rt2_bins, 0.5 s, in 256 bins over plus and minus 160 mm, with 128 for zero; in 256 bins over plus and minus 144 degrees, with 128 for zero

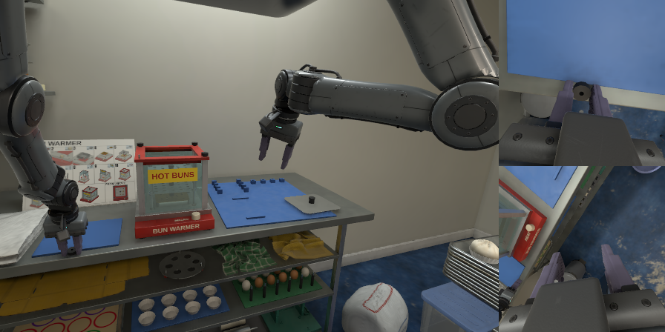R 295 -226 319, 34 0 -94, -67 -70 -24, 56. L 495 323 19, 26 1 -96, -3 -100 -2, 26. Base. Camera -360 113 482, 90 -37 -25, -37 -93 5

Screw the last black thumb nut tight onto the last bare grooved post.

0 128 128 128 128 128 128 102 133 125 157 128 128 128 254 128 128 128
